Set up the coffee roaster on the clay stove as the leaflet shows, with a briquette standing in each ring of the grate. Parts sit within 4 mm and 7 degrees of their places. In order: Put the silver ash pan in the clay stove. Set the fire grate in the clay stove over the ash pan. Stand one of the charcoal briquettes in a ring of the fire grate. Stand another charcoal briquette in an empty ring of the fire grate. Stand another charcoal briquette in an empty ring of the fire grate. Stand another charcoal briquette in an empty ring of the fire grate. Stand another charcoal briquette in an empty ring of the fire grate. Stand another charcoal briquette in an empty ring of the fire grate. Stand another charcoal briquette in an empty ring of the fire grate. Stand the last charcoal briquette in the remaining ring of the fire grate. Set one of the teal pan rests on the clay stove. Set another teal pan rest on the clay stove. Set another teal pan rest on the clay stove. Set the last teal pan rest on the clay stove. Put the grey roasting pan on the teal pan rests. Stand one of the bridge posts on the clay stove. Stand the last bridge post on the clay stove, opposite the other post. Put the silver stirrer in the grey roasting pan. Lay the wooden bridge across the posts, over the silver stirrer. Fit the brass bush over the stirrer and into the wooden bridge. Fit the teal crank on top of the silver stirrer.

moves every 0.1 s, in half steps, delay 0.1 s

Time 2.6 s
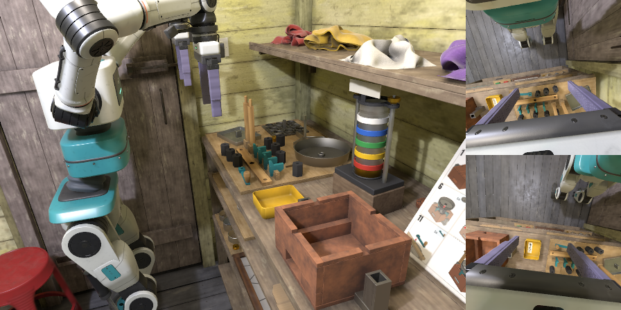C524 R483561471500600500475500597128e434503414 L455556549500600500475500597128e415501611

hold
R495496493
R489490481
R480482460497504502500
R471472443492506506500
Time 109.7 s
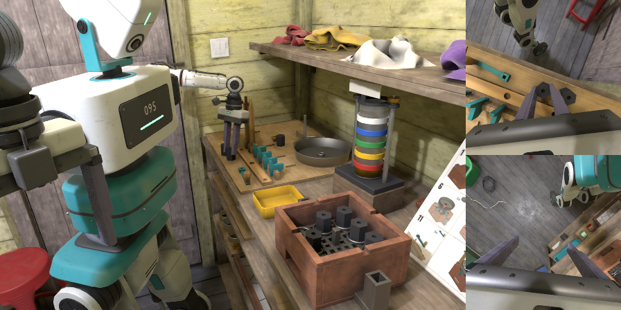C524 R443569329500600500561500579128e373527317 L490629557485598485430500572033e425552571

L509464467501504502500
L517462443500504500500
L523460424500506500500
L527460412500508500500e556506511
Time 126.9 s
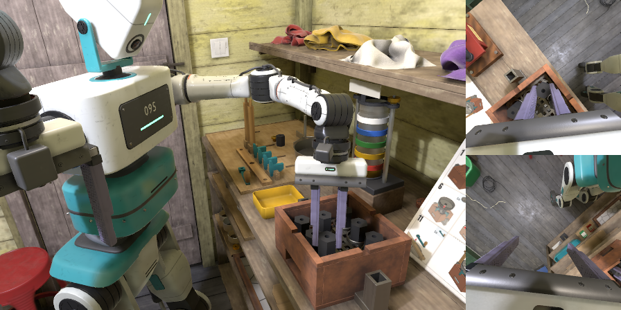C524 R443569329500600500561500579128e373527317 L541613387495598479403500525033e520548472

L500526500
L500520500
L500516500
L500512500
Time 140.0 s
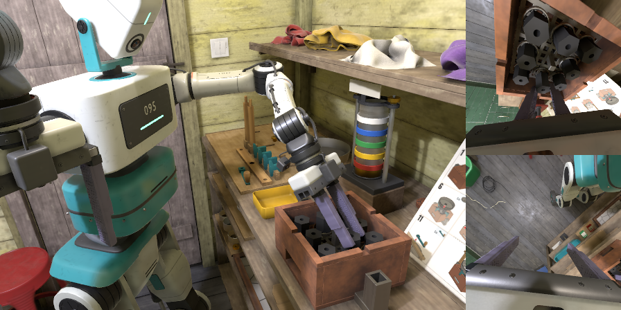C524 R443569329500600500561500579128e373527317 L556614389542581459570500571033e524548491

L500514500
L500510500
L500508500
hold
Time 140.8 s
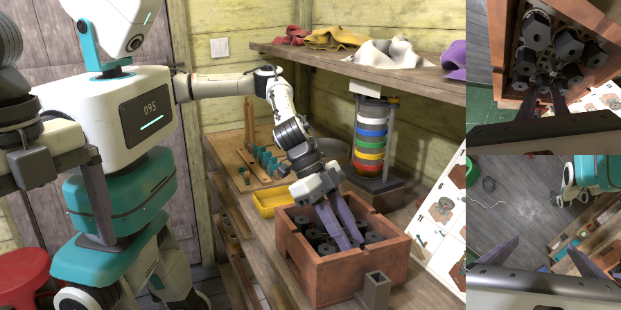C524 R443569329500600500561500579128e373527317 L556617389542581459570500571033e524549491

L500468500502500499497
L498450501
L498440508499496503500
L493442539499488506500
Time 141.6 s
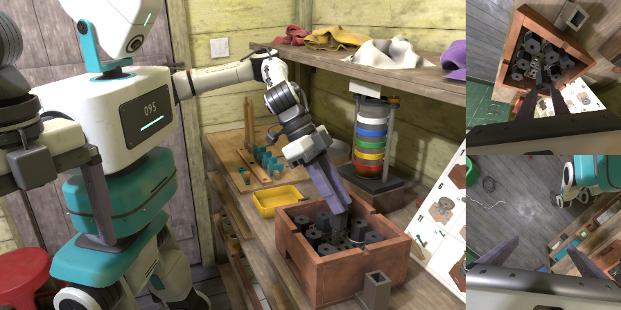C524 R443569329500600500561500579128e373527317 L553601406543583466558504581033e523539502

L482510609501474512500
L481514607501474512500
L480516608502474511500e475504577
L480520613505474511500e469500579
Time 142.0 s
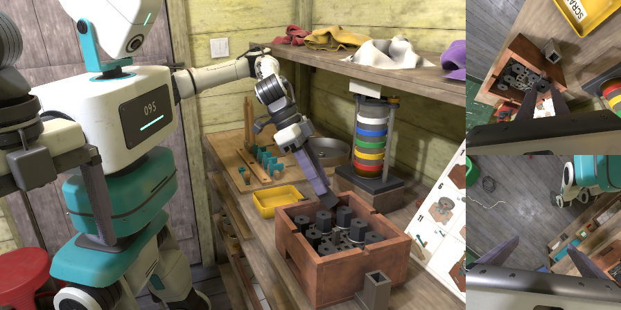C524 R443569329500600500561500579128e373527317 L548604432542587475539508592034e518540524

L481518610502476511500
L478518607502476511500
L478516607503476512500
L478516607503476512500
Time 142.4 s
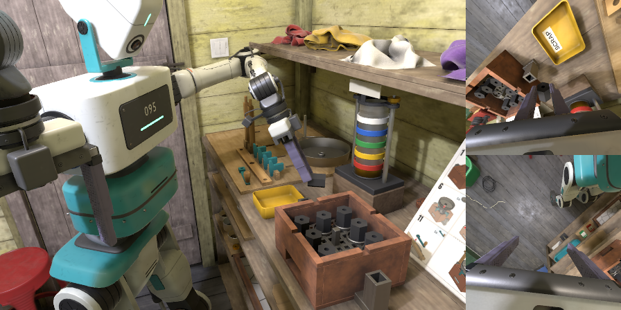C524 R443569329500600500561500579128e373527317 L544607453539590482523509597033e512541537

L478516607503476512500
L478516607505476511500e439510566
L477516605505476511500e436508558
L477516605505476511500
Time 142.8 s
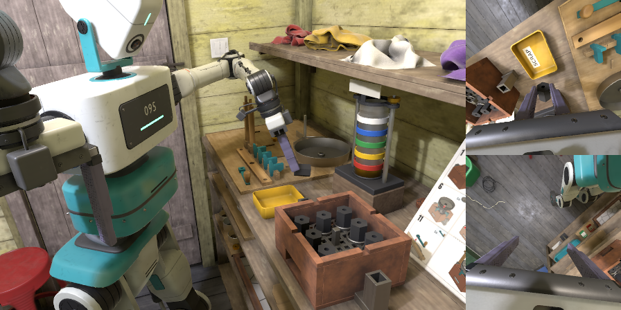C524 R443569329500600500561500579128e373527317 L538611479533594492502508600033e495545556

L476518606505476511500
L476518606506476513500
L477518601506476513500
L480518588505480511500
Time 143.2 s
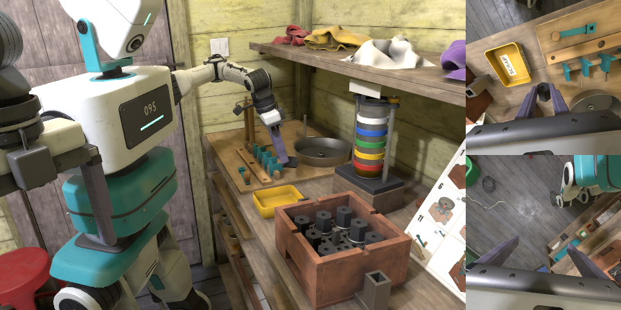C524 R443569329500600500561500579128e373527317 L533615502525597500484504599033e479550567

L484516572506484508500
L489512551505488507500
L494508533502492503500
L497506517501496502500
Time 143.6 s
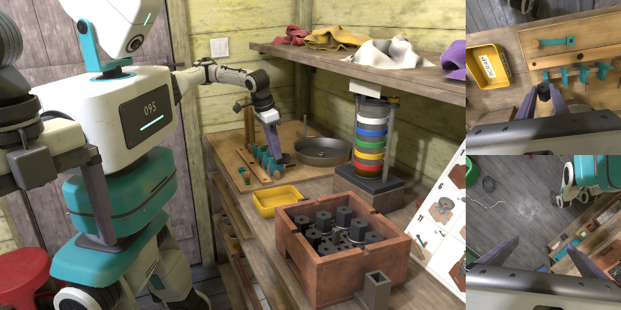C524 R443569329500600500561500579128e373527317 L530618513520598505475501597033e472552569

L498506508
hold
hold
hold
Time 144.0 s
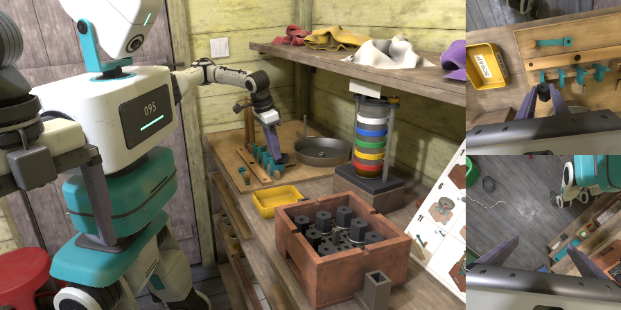C524 R443569329500600500561500579128e373527317 L530619515520598505474500597033e470552570

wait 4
L502508499501504502500
L501518497500508500500
L501526497500508500500
L500534500500506500500
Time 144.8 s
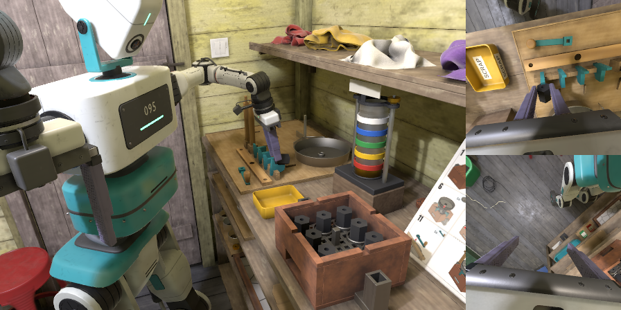C524 R443569329500600500561500579128e373527317 L530620514520598505477500597034e470552570

L498540501
L498542501499502503500
L498532501
L498526501
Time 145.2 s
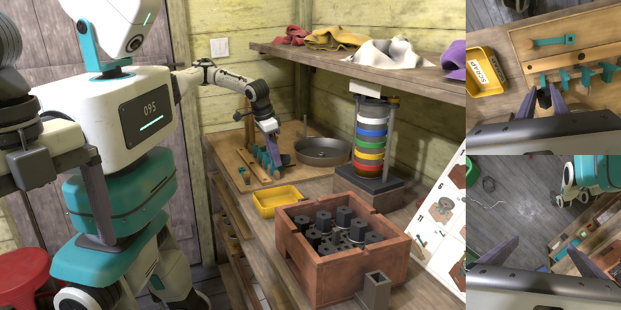C524 R443569329500600500561500579128e373527317 L531626514521598505480500598034e470552570

L498522501
L498514501
L498512501499500503490
hold
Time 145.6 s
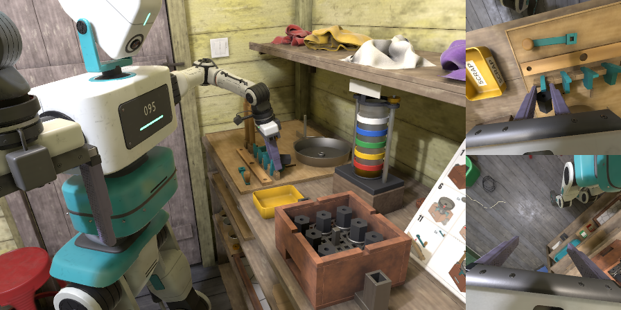C524 R443569329500600500561500579128e373527317 L531628514521598504480500598034e471552570

hold
hold
hold
hold
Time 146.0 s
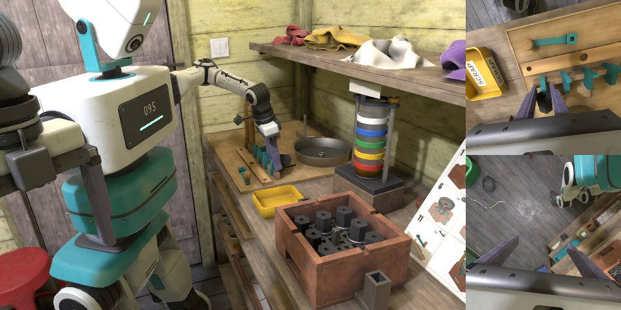C524 R443569329500600500561500579128e373527317 L531628514521598504480500598033e471552570

hold
hold
L501500502500500500500
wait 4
L500500500500500500508
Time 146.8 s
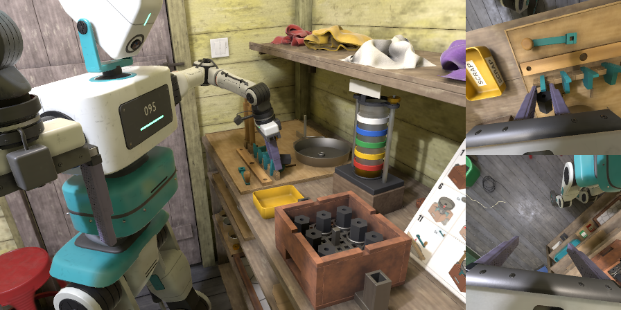C524 R443569329500600500561500579128e373527317 L531628514521598504480500598033e471552570

hold
hold
L497494499500498500500
L496484501500494500500
L497472502498492501500
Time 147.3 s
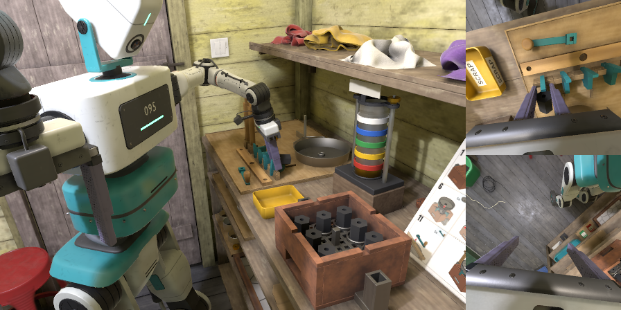C524 R443569329500600500561500579128e373527317 L531628514520598504480500598033e471552570

L497466502498492501500
L498470501500494500500
L500480500
L500488500501498502500
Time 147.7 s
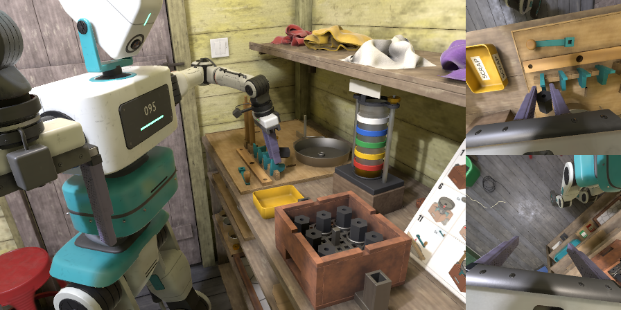C524 R443569329500600500561500579128e373527317 L530621515520598505474500597033e470552570

L498494501
hold
hold
hold
hold
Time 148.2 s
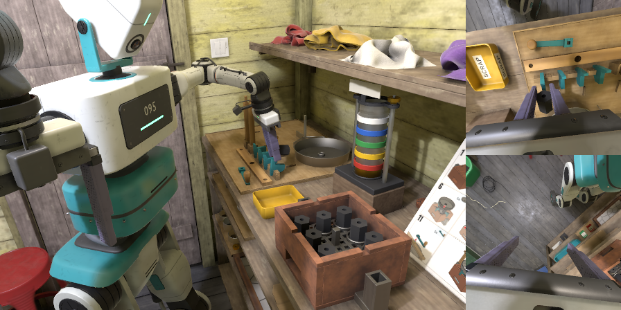C524 R443569329500600500561500579128e373527317 L530620515519598506473500596033e470552570

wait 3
L508508502499498498500
L517518503499496498500
L515524504
L509524503501498497500
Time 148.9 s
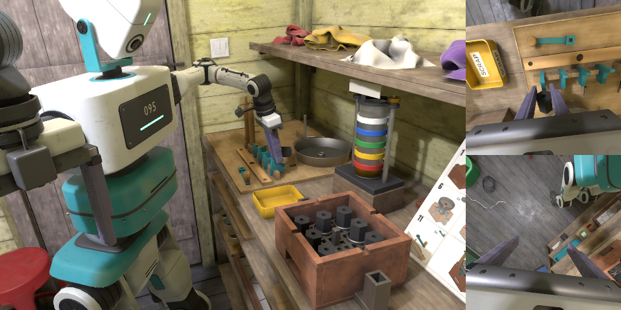C524 R443569329500600500561500579128e373527317 L532623515520598505472500596033e471552570

L506526501
L502526499
L500520500
L500512500
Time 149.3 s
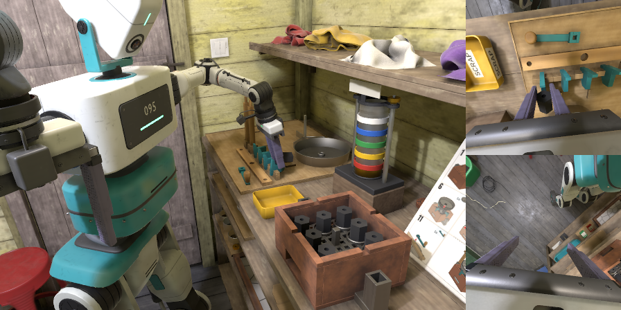C524 R443569329500600500561500579128e373527317 L533629515521598506471500596033e472552569

L500506500
L500506500
hold
hold
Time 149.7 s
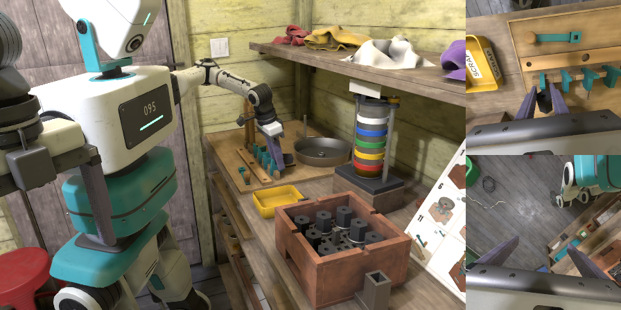C524 R443569329500600500561500579128e373527317 L533629515521598506471500596034e472552569

L498504501499500503490
hold
hold
hold
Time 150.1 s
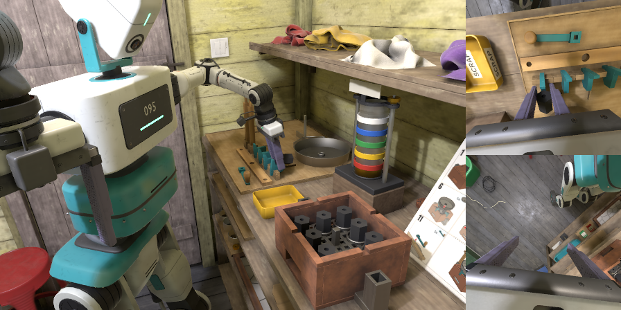C524 R443569329500600500561500579128e373527317 L533629516521598506471501596033e472552569

hold
hold
L500500500500500500500
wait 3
L500500500500500500508
hold
L500498500
L494488499
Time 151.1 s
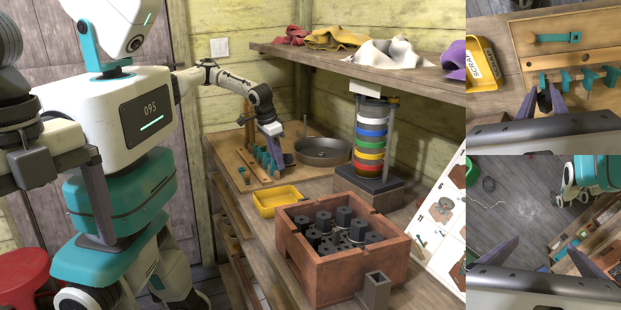C524 R443569329500600500561500579128e373527317 L533629516521598506471501596033e472552569

L492476498501502502500
L489466498501504502500
L491464497
L492472496
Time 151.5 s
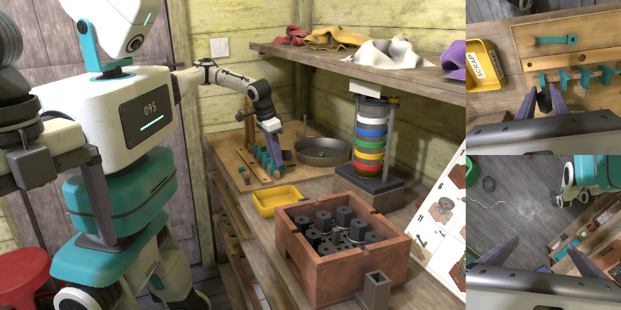C524 R443569329500600500561500579128e373527317 L531624515520598506472500596033e471552570

L496480498
L497488499501502502500
L497494499
hold
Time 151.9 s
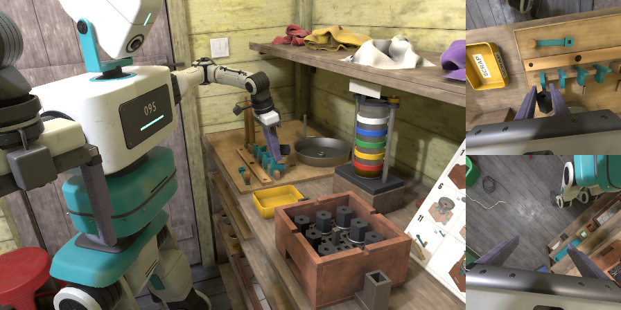C524 R443569329500600500561500579128e373527317 L530619515520598506473500596033e470552570

hold
hold
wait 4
L508510502499498498500
L515518504497496499500
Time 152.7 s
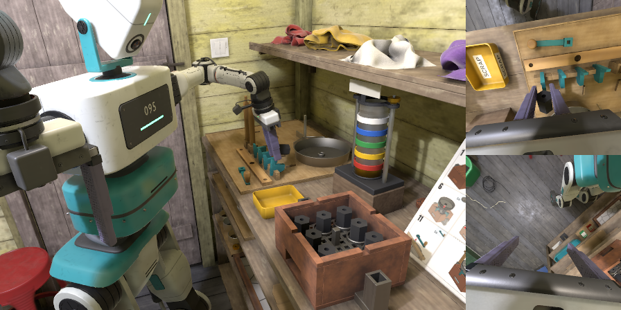C524 R443569329500600500561500579128e373527317 L531620515520598506473500596033e470552570

L513524505
L508528504
L504528502
L502526499
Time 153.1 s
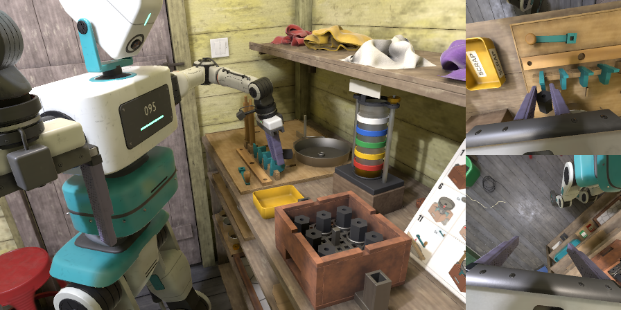C524 R443569329500600500561500579128e373527317 L533625516519598505472500596033e471552570

L500520500
L500514500
L500508500
L499506498
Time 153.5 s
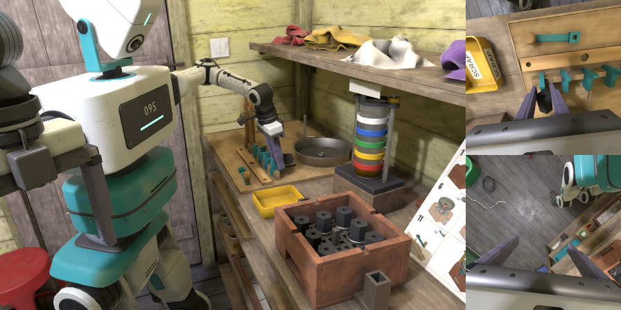C524 R443569329500600500561500579128e373527317 L533629516520598505472501596033e472552569

hold
L497506499500500500490
hold
hold
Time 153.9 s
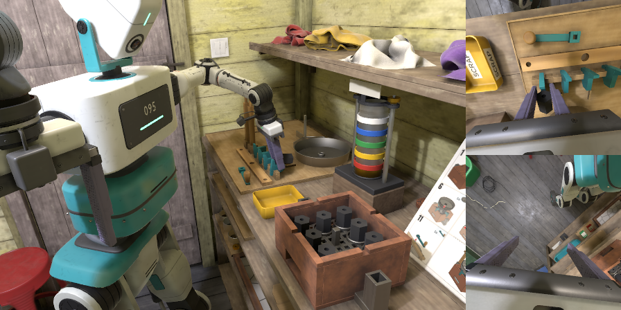C524 R443569329500600500561500579128e373527317 L533629516521598506472501596033e472552569

L497506499499500503500
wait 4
L500500500500500500500
hold
hold
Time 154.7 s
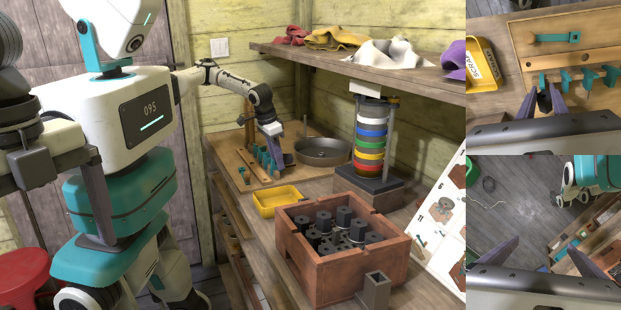C524 R443569329500600500561500579128e373527317 L533629516521598506472501596033e472552569

hold
L500500500500500500508
hold
L500498500
L494488499499500503500
L491476497
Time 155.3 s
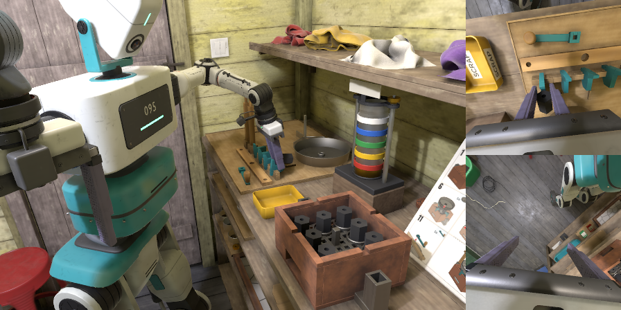C524 R443569329500600500561500579128e373527317 L533629516520598506472500596033e472552569

L489466495501502502500
L491464497
L492472498
L496482498500502500500
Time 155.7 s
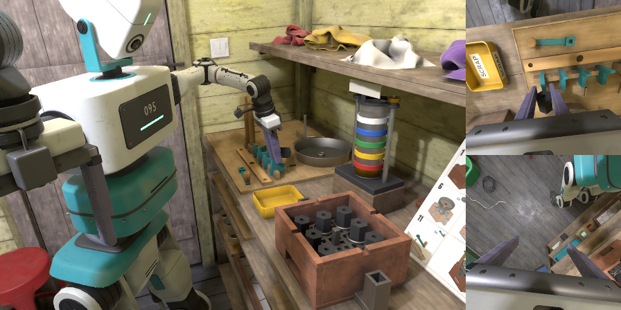C524 R443569329500600500561500579128e373527317 L531622515520598506473500596033e471551570

L496490498
L499494498
hold
hold
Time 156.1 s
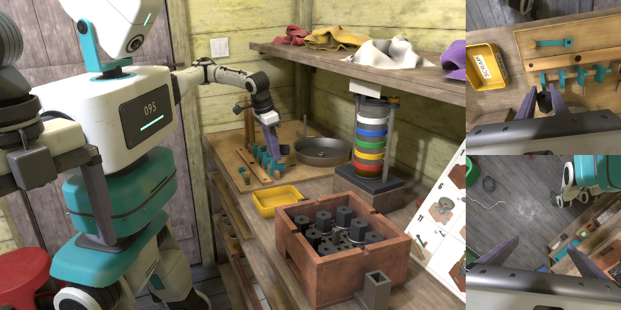C524 R443569329500600500561500579128e373527317 L530619515520598506473500596033e470551570

L500500500
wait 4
L507508503500498500500
L514518507
L513526505500498500500
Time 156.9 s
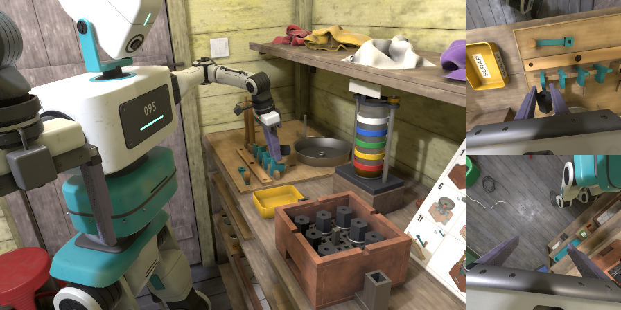C524 R443569329500600500561500579128e373527317 L531621515519598506473500596033e471551570

L509526503
L504528502
L501526502
L500520500
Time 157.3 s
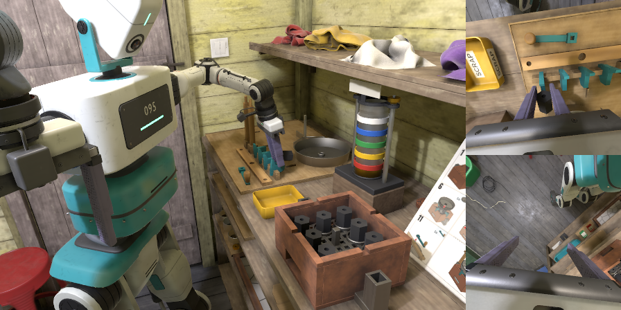C524 R443569329500600500561500579128e373527317 L533627516519598506472500596033e472552569

L499514498
L499508498
L499506498
hold
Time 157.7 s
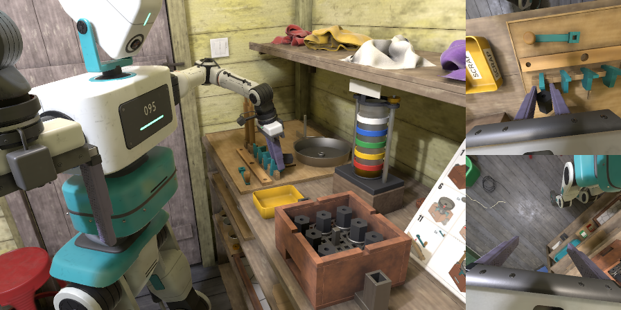C524 R443569329500600500561500579128e373527317 L533629516520598506472500596033e472552569

L500506500500500500490
hold
hold
hold
hold
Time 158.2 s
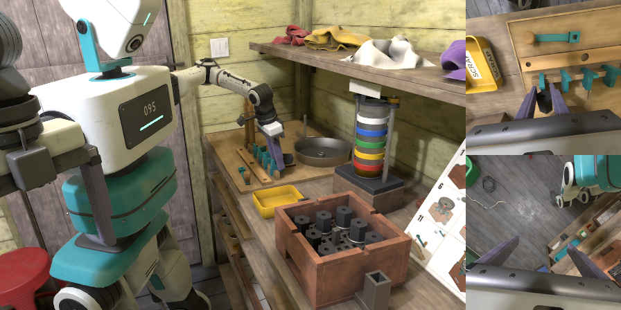C524 R443569329500600500561500579128e373527317 L533629516520598506472500596033e472552569

hold
hold
hold
L500500500500500500500
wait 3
L500500500500500500508
hold
L500498500
L494488499499500503500
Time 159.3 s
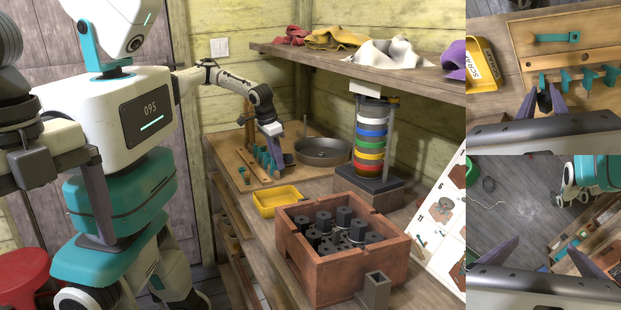C524 R443569329500600500561500579128e373527317 L533629516520598506472500596033e472552569

L491476497
L489466495498502501500
L491464497
L491472497
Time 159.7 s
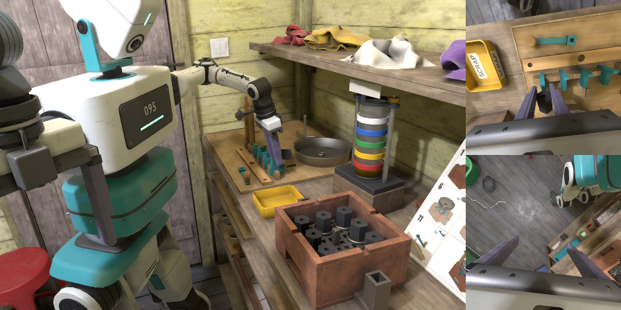C524 R443569329500600500561500579128e373527317 L531622515520598505473500596033e470551570

L493480497
L499488498
L500494500500502500500
hold
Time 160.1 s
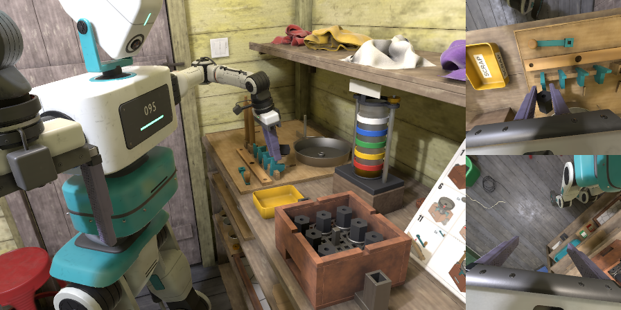C524 R443569329500600500561500579128e373527317 L530619515519598505473500596033e470551570

L500498500500500500500
hold
hold
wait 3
L500488500
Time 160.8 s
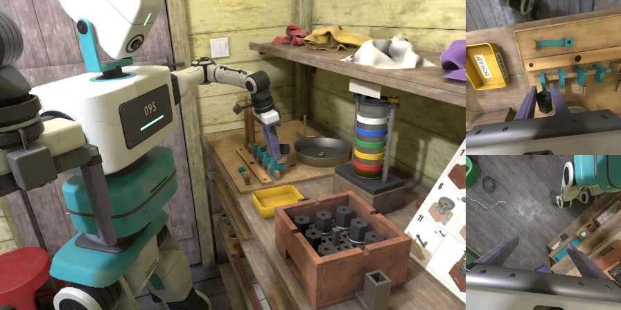C524 R443569329500600500561500579128e373527317 L530619515519598505473500596033e470551570

L500474500
L500464500
L501462497
L508464490497494499500
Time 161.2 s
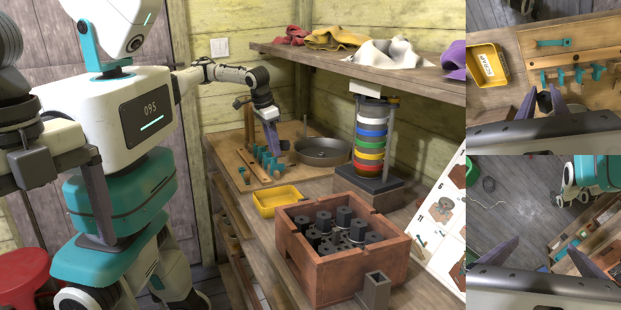C524 R443569329500600500561500579128e373527317 L530613515520598505473500596033e470551570

L514466478491486497500
L523474463483480497500
L529486451481476496500
L534496440478474496500
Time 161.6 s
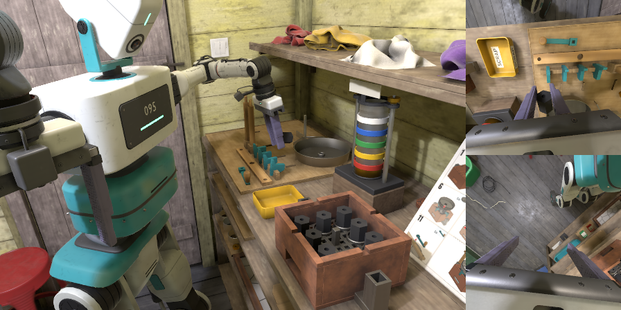C524 R443569329500600500561500579128e373527317 L534607508521598499463509592033e475550568

L535502435476472497500
L536506432476472500500
L535508430476472500500
L535512430474474501500
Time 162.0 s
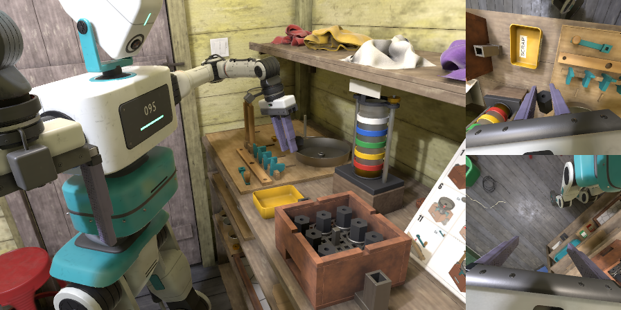C524 R443569329500600500561500579128e373527317 L540607496523597488446523581033e482550565

L535514430474474501500
L534514429473474504500e533500477
L534514429473474504500e530500477
L533516431473474504500e530502480
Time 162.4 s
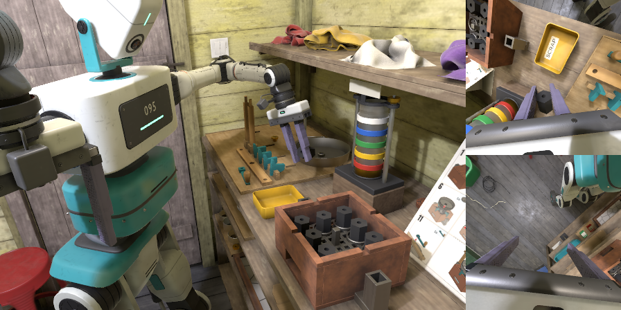C524 R443569329500600500561500579128e373527317 L549611479525593473429536561033e492550559

L531516435472476505500
L530516438473476506500
L530518441473476506500
L527518443471478508500
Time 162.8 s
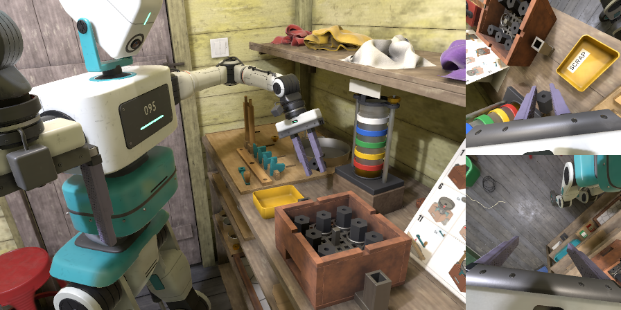C524 R443569329500600500561500579128e373527317 L555614466527588462419542541033e497551555

L524516447471478510500
L523514453471478510500
L523514455472480509500
L521514464472480509500
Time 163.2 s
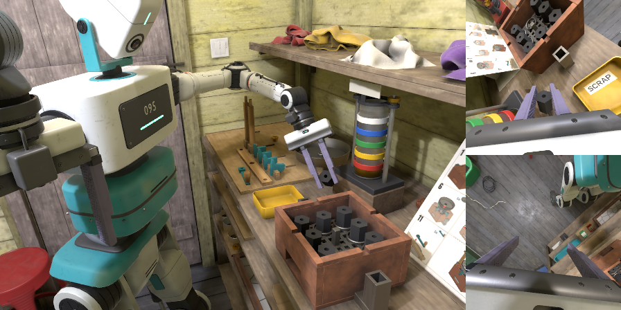C524 R443569329500600500561500579128e373527317 L561618453528580446410542514033e501556551

L519512468472480512500
L517510476470480513500
L513510484469482511500
L510508493469484511500e490508510
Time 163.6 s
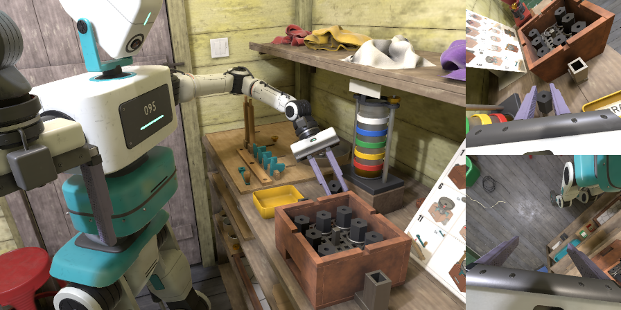C524 R443569329500600500561500579128e373527317 L565621447530569435406534492033e501560551

L508504502470484513500e486510512
L506500513470484513500
L500500522470484513500
L497496538469486511500
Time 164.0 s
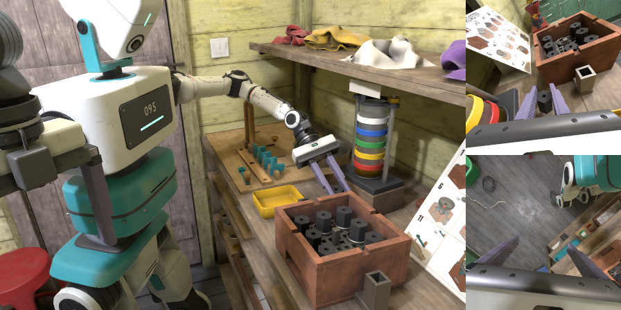C524 R443569329500600500561500579128e373527317 L567622448533556424406520474033e496563554

L493494551470488513500
L491492557473488511500
L489492556477490509500
L489494544483494507500
